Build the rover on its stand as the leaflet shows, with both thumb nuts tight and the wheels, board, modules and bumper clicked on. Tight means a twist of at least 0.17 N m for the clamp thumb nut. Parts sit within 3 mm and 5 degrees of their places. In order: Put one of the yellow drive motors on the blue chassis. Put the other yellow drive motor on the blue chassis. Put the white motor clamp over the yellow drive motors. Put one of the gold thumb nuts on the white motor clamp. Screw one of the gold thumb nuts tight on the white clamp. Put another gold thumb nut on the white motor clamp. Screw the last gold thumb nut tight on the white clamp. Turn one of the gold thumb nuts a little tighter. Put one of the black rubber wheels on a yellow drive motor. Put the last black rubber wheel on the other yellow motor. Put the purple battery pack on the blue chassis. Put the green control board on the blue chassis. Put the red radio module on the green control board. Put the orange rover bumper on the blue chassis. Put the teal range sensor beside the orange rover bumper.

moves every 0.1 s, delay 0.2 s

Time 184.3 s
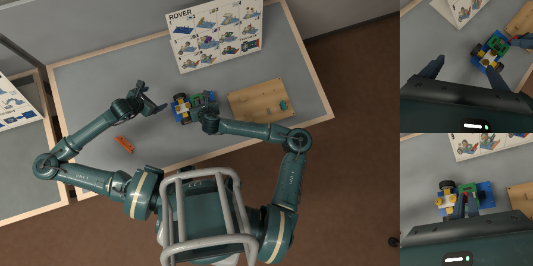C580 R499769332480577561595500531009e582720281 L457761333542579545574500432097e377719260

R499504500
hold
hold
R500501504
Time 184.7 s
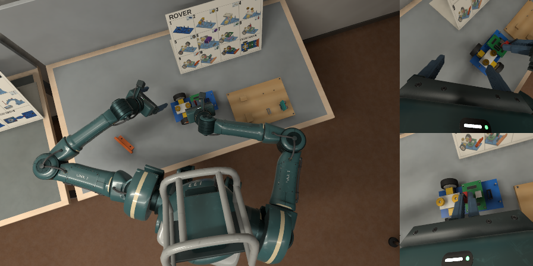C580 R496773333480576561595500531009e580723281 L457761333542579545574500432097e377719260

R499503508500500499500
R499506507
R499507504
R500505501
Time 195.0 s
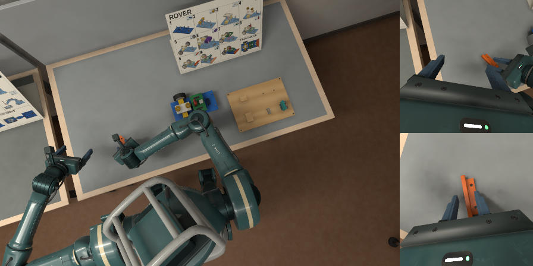C580 R412796289458583536566500575037e501735300 L380761279509579561599500486097e356719173

hold
R500501500500500500463
hold
hold
hold
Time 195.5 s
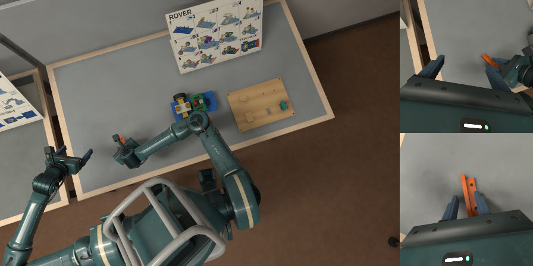C580 R412798289458583537566500576036e501736300 L380761279509579561599500486097e356719173

hold
R500501501
hold
hold
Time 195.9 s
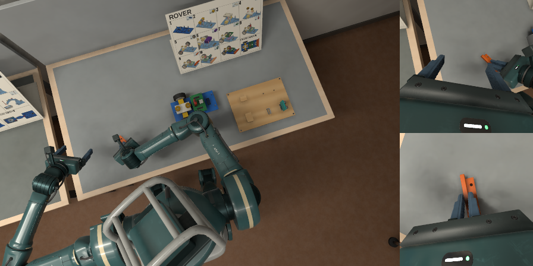C580 R412798289458583537565500576010e501736300 L380761279509579561599500486097e356719173

R501490501
R502479500500499499500
R509473497500495497500
R519475493500491494500 L502500501500500500460
R532478489500485491500 L510501505500501500460
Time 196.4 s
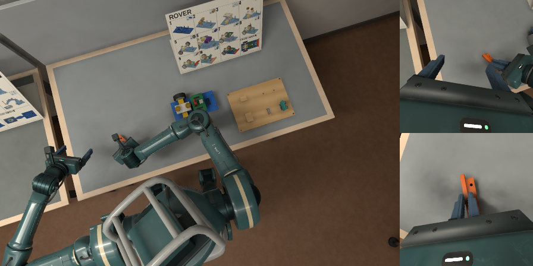C580 R412794289458583536565500576010e502733301 L380761279509579561599500486097e356719173

R542481485500480488500 L521502510500502500460
R548481483500477487500 L534502517500504500460
R550480482500475487500e532474512 L543503522500505500460
R551480481499474488500e534473510 L548504524500505500460
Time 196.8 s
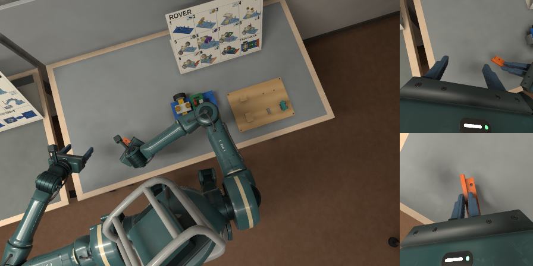C580 R425784285462588528548492588010e510725306 L384762281510579561599500485076e354718176

R552481481498474489500 L550504524501505500460
R552481483497473491500 L550503524501505499460
R553481486496471492500 L549503524500505499460
R554482491495468493500 L550503524500505500500e508496560
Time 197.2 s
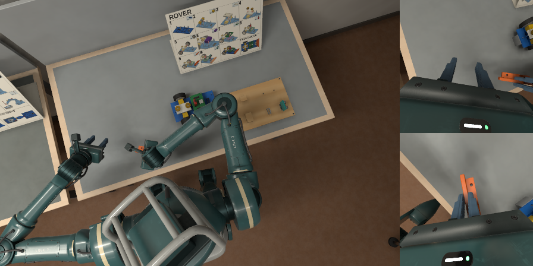C580 R446775277469594515511488599010e525714311 L404763291514579560597500478040e351714198

R555484498494467493500 L550503524501506500500e514496559
R555487507493465494500 L549503524501506500500e518498556
R553490516493465495500 L550503524501505499500e522500554
R549495526493465496500 L550504524501505499500e526502551
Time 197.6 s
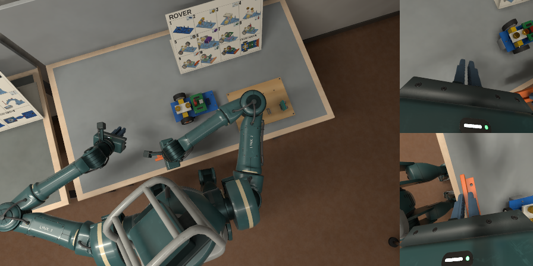C580 R469768273477597497466495594010e548709311 L425765301519579559595500470004e354713224

R544499534493467496500 L550503524501505500500e531502549
R538503540493469497500 L549504524501505500500e534502545
R534505545493472498500 L549504524501505499500
R529507548493474499500 L548504524501506499500
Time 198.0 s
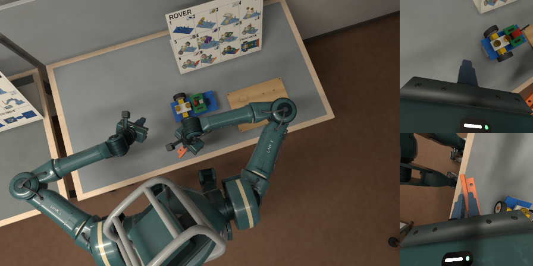C580 R490765283489597479425506565010e570712304 L446766311523578558593500463000e366713246

R526509549493476501500 L548503523501506500500
R525510550492477502500 L544504521501505500500e538502528
R525510551491477502500 L539507519501504499500
R524510551491477503500 L525512513
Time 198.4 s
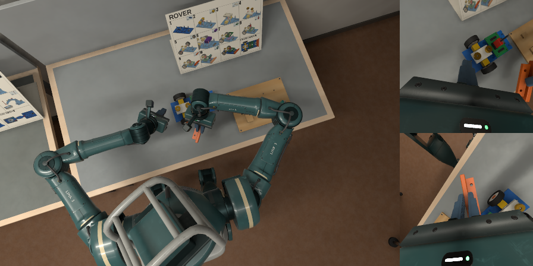C580 R504768305501594465404511527010e575717302 L469768322529577557589500455000e386716265

R524510550491478504500e481503509 L511516506500501500500
R524509548491479504500e474497512 L503511502
R522509546491480504500e469497512
R518512539493484504500 L499501500
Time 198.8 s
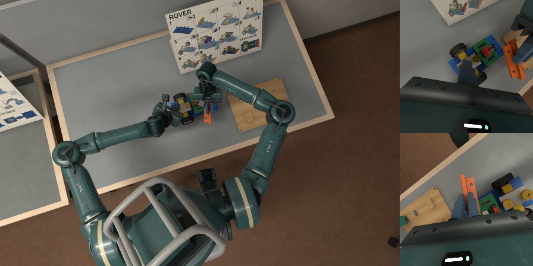C580 R513772324509589455400508497010e569718305 L479773327531577556588500452000e392718269

R514515530494488503500
R509519517497492501500
R505521508499496500500
R502515503
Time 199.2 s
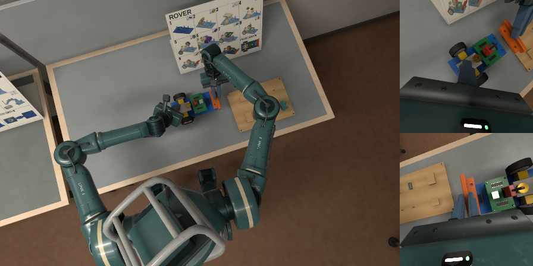C580 R521776340515584447404500473010e557720309 L479774327531577556588500452000e392719269

hold
hold
hold
R498504500
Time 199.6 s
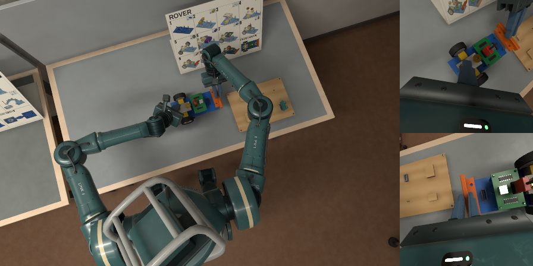C580 R522782342517583447405500470010e554722310 L479774327531577556588500452000e392719269

R497508499
R497507499
hold
R500500500
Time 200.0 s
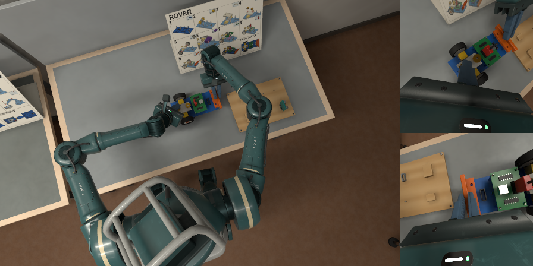C580 R521784342517583447405500470010e554723310 L479774327531577556588500452000e392719269

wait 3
R500503500500499500500 L500505500
R500507500 L500510501
R500509500 L499512501
R501508500 L499510501
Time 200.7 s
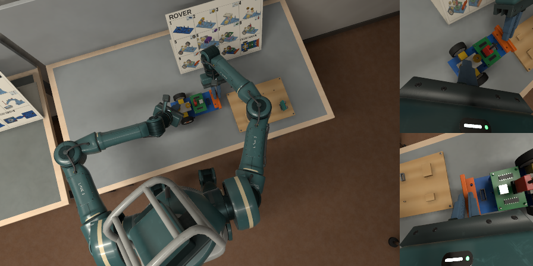C580 R521784342517583447405500469010e553724310 L479774327531577556588500452000e392720269

R500505500 L499507501
R500502500 L500506500
L500506500
L500506500
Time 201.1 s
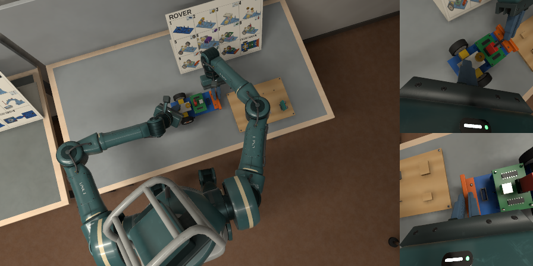C580 R521788341517583447405500469010e553725310 L478779328531577556588500452000e393722269

hold
hold
L500506500499500501500
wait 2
R501502501
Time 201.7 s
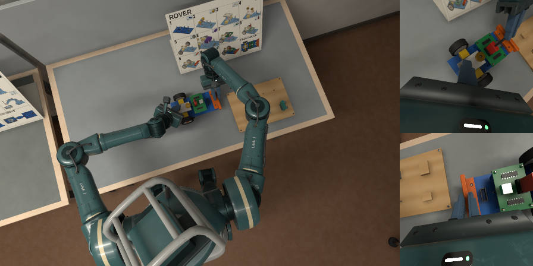C580 R521788341517583447405500469010e553725310 L478779328531576557588500452000e392723269

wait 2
R500505500
R500509500
R500512500
R500515500
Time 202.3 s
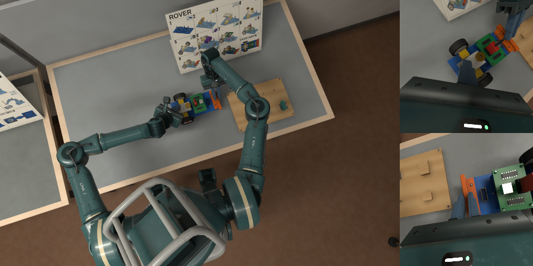C580 R521788341517583447405500469010e552726310 L478779328531576557588500452000e393723269

hold
R501515500
R501515500501500500500
R501514500
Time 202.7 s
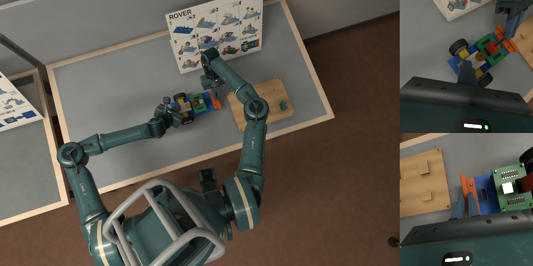C580 R521788341517583447405500469010e551726310 L478779327531576557588501452000e393723269

R500510500
R500506500
R500501500
R500498500
R500497500
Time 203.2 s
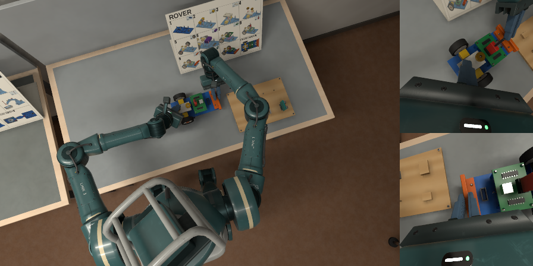C580 R521788341518583447405500469010e552726310 L478779327531576557588500452000e393723269

hold
hold
hold
R500500501 L500502500
R500502501499500501512 L500499500
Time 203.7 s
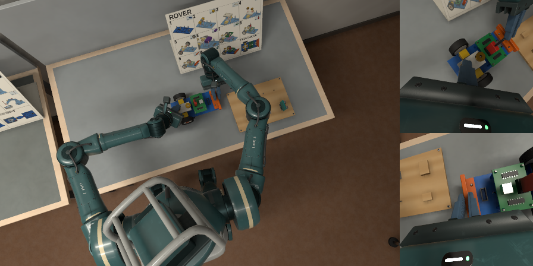C580 R521788341518583448405500469010e553725310 L478779327531576557588500452000e392723269

L500498500
R501501500500500500500
hold
hold
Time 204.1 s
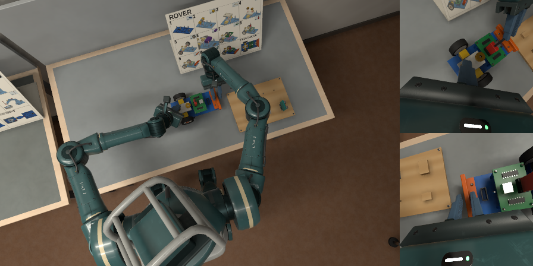C580 R521788342517583447405499469022e553726310 L478779327530577556588500452000e393723269

hold
R500491503501501499500 L498490497
R501481505502503498521 L495479492500500500540e493484497
R508481504506510496500 L490473489500500500540
R516490500511517493500 L484475486500499500540
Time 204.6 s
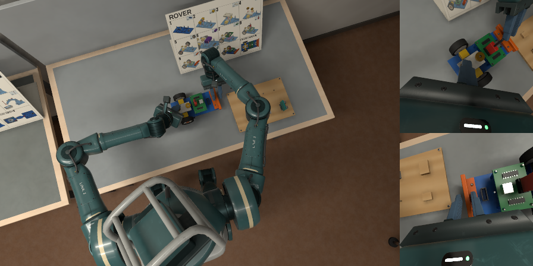C580 R521787342517583447405500469022e553725310 L478777327530577556588500452000e392722269

R525497498515524491500 L470483482499497500540
R529499496517529490500 L457491479499495500532
R531500495518533491500 L450495477499495500500e461494467
R532500494518535492500 L448497476499495500500e460493461
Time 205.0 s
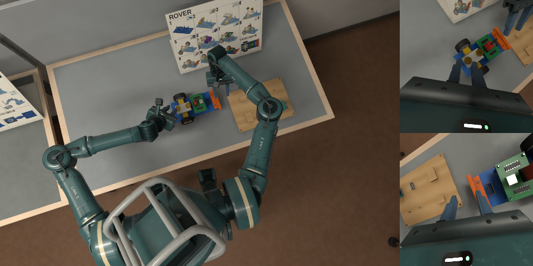C580 R528782343514589457401512493043e564720307 L470767321529577557589500454027e384715264

R534500495517536494500 L447498475499494501500e462497457
R533500495517536496500e542494468 L446498475499494501500e464498452
R533500495516537498500 L446498475499494501500e466498447
R532499495516538500500 L446497476499494500500e471497444
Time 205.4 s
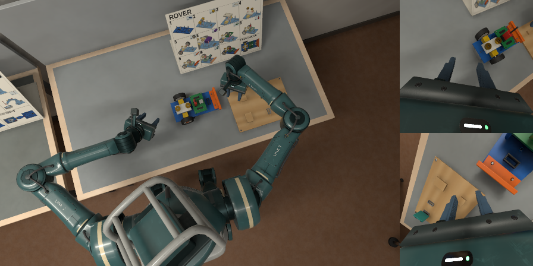C580 R543781340507597479416517552043e589717293 L446765309524578558593500462050e363713243

R533500495515538502500 L447498476499494500500
R533499496514537504500 L447498475499494501500
R533500496514537506500 L446499474499494501500
R533499496513538508500 L446497475499494500500
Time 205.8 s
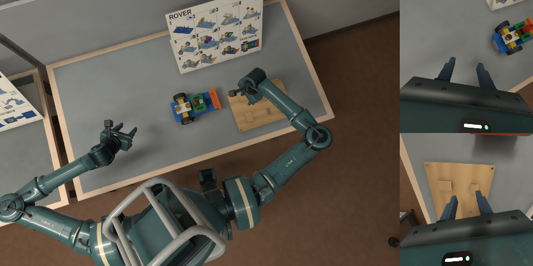C580 R556781339501600498451502587043e600716280 L426764300520578559595499469050e354712224

R533498495512537510500 L446497475499494500500
R532498495512536512500e517505454 L447497476500494501500
R532498495511536514500e512505454 L448497476500495501500
R533498495510536515500e510505455 L451497477500495500500
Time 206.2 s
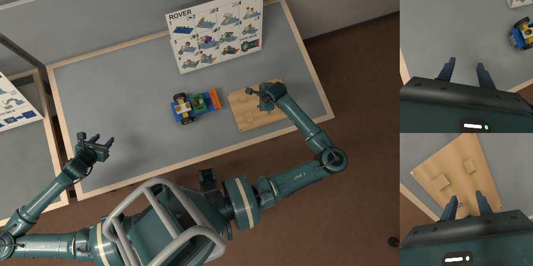C580 R570781337494598519505481598043e610717262 L403763290514579560597499478050e351715196

R533497496510535517500e507503456 L461497482500496500500
R533498495510534519500e504505457 L473499487499497501500
R532497496509532521500e502505460 L486499494499498501500
R530498496508529521500e499508468 L495500498
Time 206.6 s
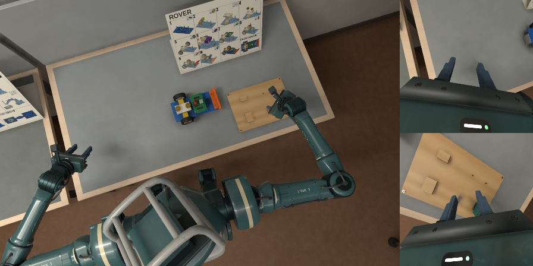C580 R584780334487591539558474577043e615719242 L384761280510578561599499484050e355718175

R527499497506525519500
R521501498505520517500
R513509501503513511500
R506515504502507506500
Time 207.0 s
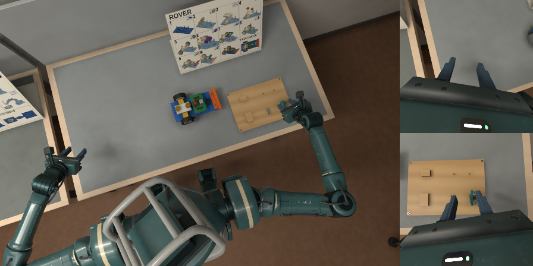C580 R597779333482581556590490542043e615722228 L380761279509579561599500486050e356718172

R501512504
hold
R500500500
hold
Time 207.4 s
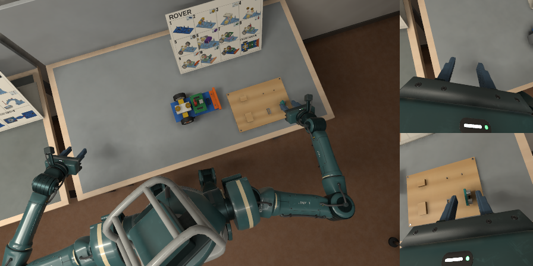C580 R600783334481576562595500530043e615723227 L380761279508579561599500486050e356718172

hold
hold
hold
R499499500
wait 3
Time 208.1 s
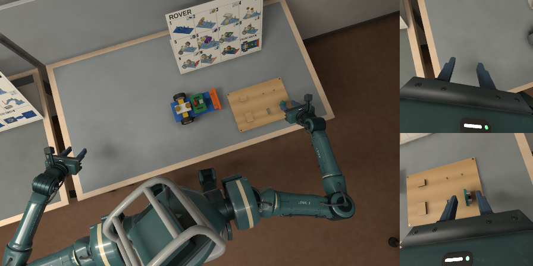C580 R600783334481576562595500530043e615723227 L380761279508579561599500486050e356718172

R500507502
R500514504500499500500
R500516505
R500514504
R499513503
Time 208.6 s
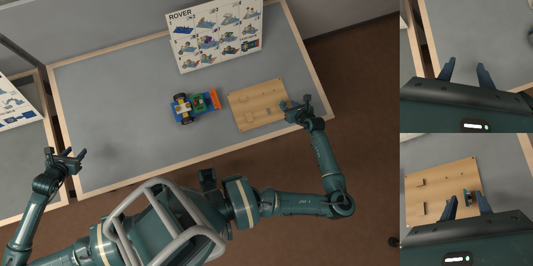C580 R600786335480576561595500531043e615722229 L380761279508579561599500486050e356718172

R500512502500500499500
R500508501
hold
hold
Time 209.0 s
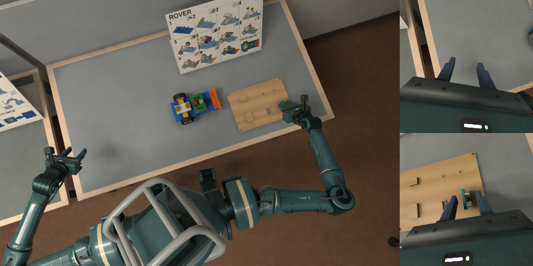C580 R600791336480577561595499531043e615722232 L380761279508579561599500486050e356718172

R500500500500500500460
R500500500500500500460
R500500500500500500463
hold
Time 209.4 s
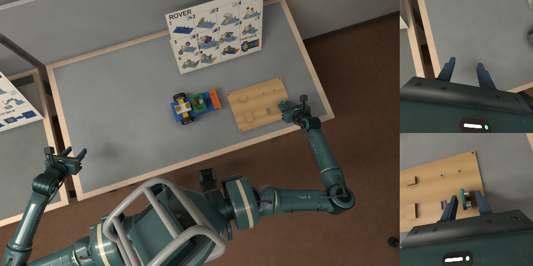C580 R600792336481577561595499531037e615722233 L380761279508579561599500486050e356718172

hold
hold
hold
hold
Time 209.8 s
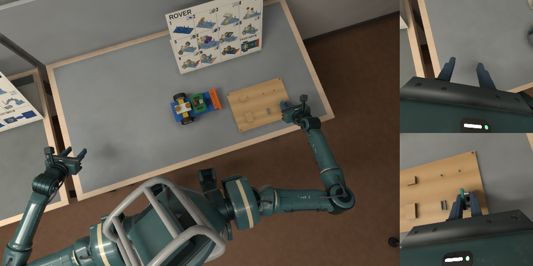C580 R600792336481577561595499531016e615722233 L380761279508579561599500486050e356718172

R500488500e500502493
R498476500e499504491
R491471500 Le501502499
R481474501e500497499
R465484502
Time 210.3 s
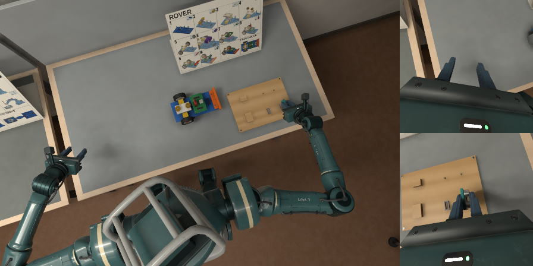C580 R599785336481577561595499531016e615723231 L380761279508579561599500486050e356718172

R451490503
R444495503
R443495503500500501500e499500524
R442495503e499502527
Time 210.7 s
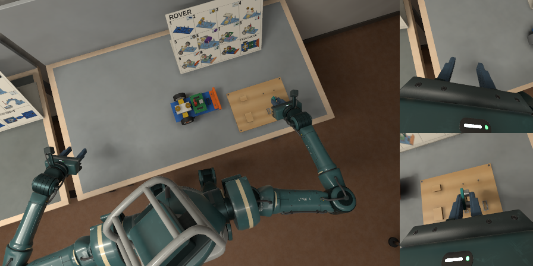C580 R580779337481577561595499531016e615720234 L380761279508579561599500486050e356719172

R443495502
R443495502
R442495502
R443496502
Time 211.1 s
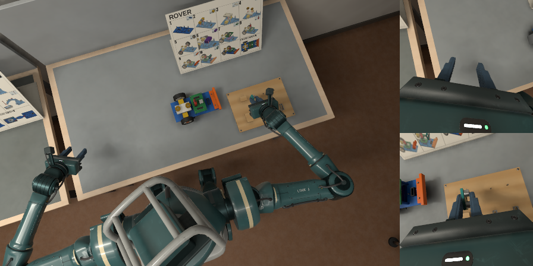C580 R558777338481576562595499531016e615721244 L380761279508579561599500486050e356719172

R443496503
R443496503499499501500
R444496503e469490553
R450499502500500500500
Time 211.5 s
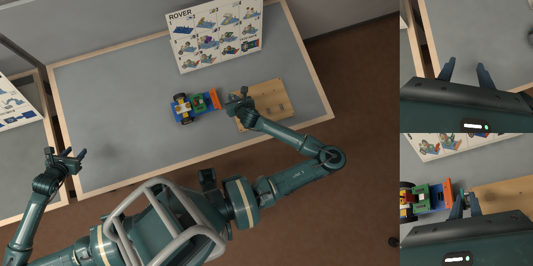C580 R534775339480576561595500531016e609718265 L380761279508579561599500486050e356719172

R459504502
R474513501
R488518501
R497513500
